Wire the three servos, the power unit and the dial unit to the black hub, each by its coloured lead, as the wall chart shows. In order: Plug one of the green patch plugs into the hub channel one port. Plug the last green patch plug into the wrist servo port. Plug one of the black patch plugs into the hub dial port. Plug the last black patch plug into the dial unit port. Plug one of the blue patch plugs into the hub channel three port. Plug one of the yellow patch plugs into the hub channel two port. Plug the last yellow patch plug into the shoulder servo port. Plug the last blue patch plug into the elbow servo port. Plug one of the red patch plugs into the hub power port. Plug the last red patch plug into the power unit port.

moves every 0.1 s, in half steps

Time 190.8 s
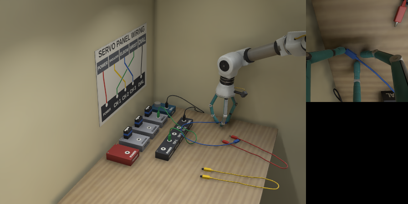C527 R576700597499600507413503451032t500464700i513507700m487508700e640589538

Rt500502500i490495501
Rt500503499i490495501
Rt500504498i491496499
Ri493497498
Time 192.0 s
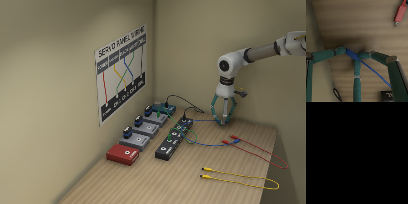C527 R576700597499600507413503451020t500464702i508503700m496503699e640589538

Rt500499497i495500499m499500500
Rt500498496i494500498
Rt500501497i493500498m499501500
Rt500502500i494501498
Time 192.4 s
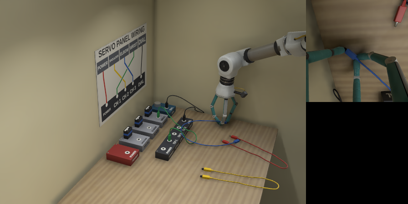C527 R576701597499600507413503451020t500462698i504503699m494503699e640589539

Ri497500499
Rt500501502i501500500
Rt500502502i502499500m502500500
Rt500502502i502499500
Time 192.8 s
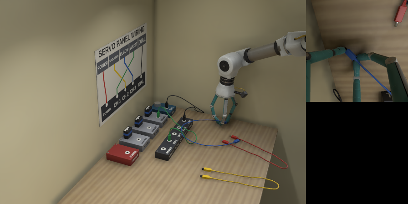C527 R576701597499600507413503451020t500464700i504504699m493503699e640589539

Rt500503501
Rt500503500
R500498497500500497500t500503498
R498492497503502483500t500500498i500499500
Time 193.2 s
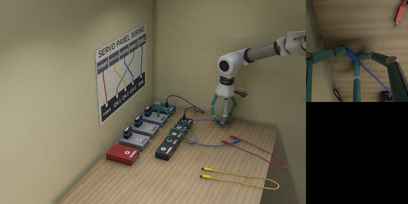C527 R576701597499600507413503451020t500465700i506504699m494503700e640589538

R494488495506502471500t500498498
R488486494511504460500i499499500
R487490492514504455500t500499500
R487492492517506455500t500501501
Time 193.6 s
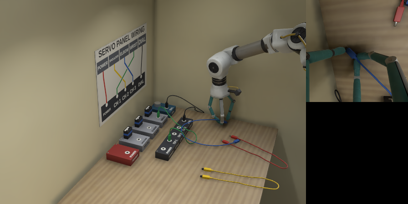C527 R576699598518598512414521454021t500463699i506503700m494503700e625586536

R489496491517508455500t500501501
R489498491518508457500
R490500493520508456500e381542476
R490502493521508457500e388558483
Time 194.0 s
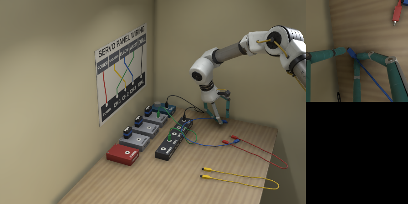C527 R576698597542589519421546460020t500464700i506503700m494503700e604587531

R491502494521508457500e401570486
R492504493521508457500e403580486
R492504493523508456500e409590484
R492506493523508456500e412602485
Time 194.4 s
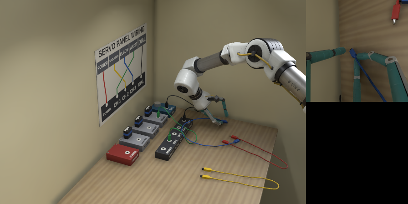C527 R575699597563573526433568470020t500464700i505503700m494503700e589596528

R494504495519508459500e425606485
R496502495513506471500
hold
hold
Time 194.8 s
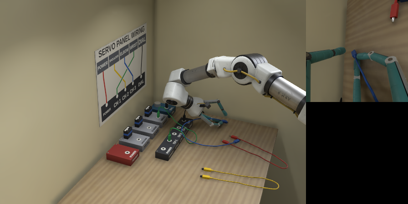C527 R575699597576558529446582479020t500464700i505503700m494503700e580608526

hold
hold
hold
hold
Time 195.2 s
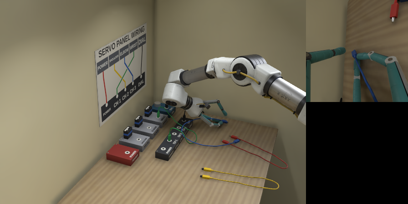C527 R575699597576557529447582479020t500464700i505503700m494503700e579608526

Rt500508500i502502500m499501500
Rt500506501
Rt500506501m499501500
Rt500507501
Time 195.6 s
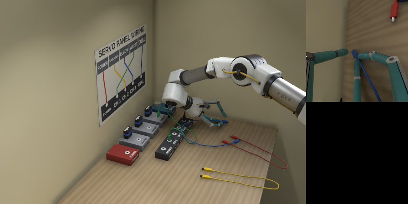C527 R575699597576557529447582479018t500471700i507505700m493504700e579608526

Rt500508500
Rt500509499
Rt500509499
Rt500507499
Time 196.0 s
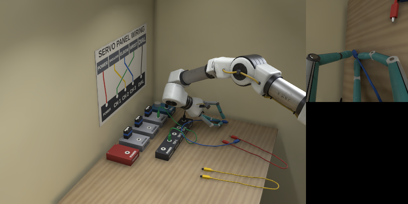C527 R575699597576557529447582479010t500483700i507505700m493505700e579608526

hold
hold
Rt500507500i495497498m504497498
hold
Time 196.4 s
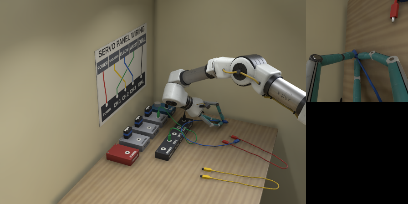C527 R575699597576557529446582479006t500488699i507504699m493504699e579608526

Rt500508499
Rt500506499i494497498m507497498
Rt500510497i491495496m510496496
Rt500511496i489494495m512495495
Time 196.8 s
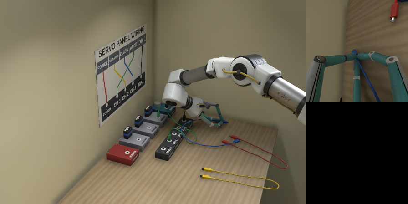C527 R575698597576557529447582479002t500493700i506504699m494504699e579608526

Rt500512496
Rt500513495i489493495
Rt500513495i489492495m512494495
hold
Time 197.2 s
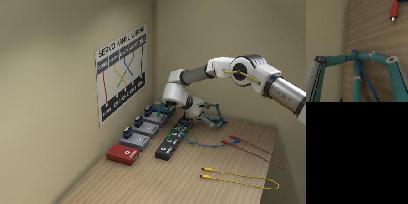C527 R575698597576557529447582479001t500494699i506504699m494504699e579608526

hold
R508460487494490512500e543454518
R510424476488482524500
R512388466483472535500e645368535
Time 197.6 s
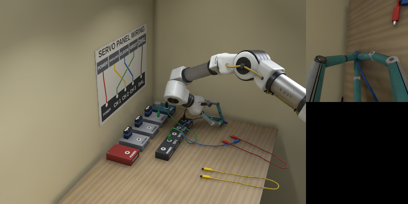C527 R575695596573561530444579475001t500494699i506504699m494504699e585601527

R513376461480466537500
R509378459476458535500
R508382460472450533500
R504388458468442528500
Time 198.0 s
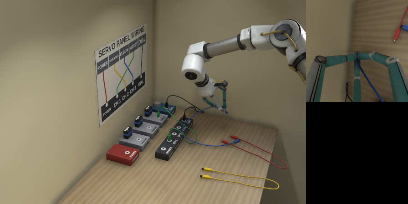C527 R575677591551578535437562453001t500494699i506504699m494504699e613580530

R504396458466434525500
R501406460467428519500
R499414461467424516500
R497420465468422514500
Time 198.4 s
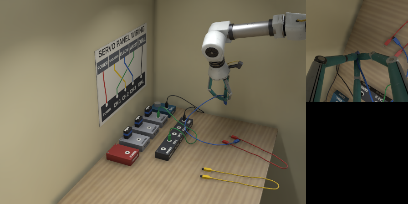C527 R574664585529589535452545425001t500494699i506504699m494504699e638575531

R495424466469422512500
R489434471470420510500
R481444474470420507500
R469458481472418503500
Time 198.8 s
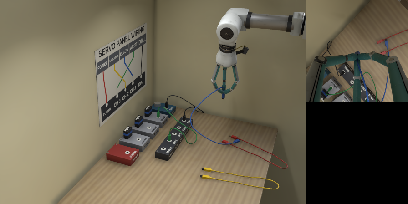C527 R571652579507596526493526404001t500494699i506505699m494504699e652580532

R459474488474418502500
R446490495478416497500
R438506500481416494500
R428518503484416492500
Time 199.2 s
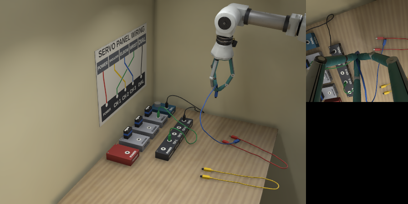C527 R564649577499599514532514406001t500494699i506505699m494504699e647585536

R423528507486416491500
R421530508489414491500
R420534509489414491500
R419536507489414491500
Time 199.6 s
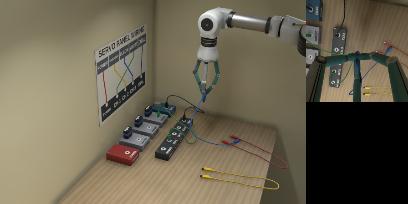C527 R550655579501600505576502435001t500494699i506505699m494504699e631585537

R417542509487416489500
R417554509490420490500
R417570509490428490500
R429582505494444492500
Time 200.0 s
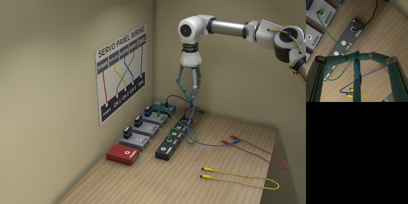C527 R537663580507600499596493474001t500494699i505505699m494504699e610590535

R446590500497462492500
R464586492
R479576481
R487554479
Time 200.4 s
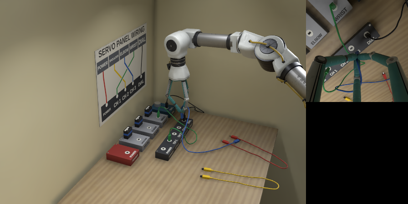C527 R529677580511599499599489490001t500494699i505505699m494504699e599597534

hold
hold
R504500495
hold
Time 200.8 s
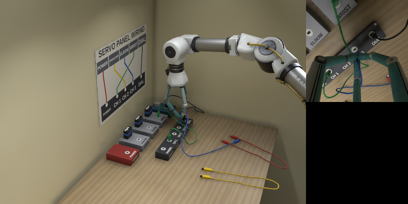C527 R528681578511599499599489490001t500494699i505505699m494504699e599598534

hold
R499502496500488500500
R496506495500476500500
R492512493500466500500
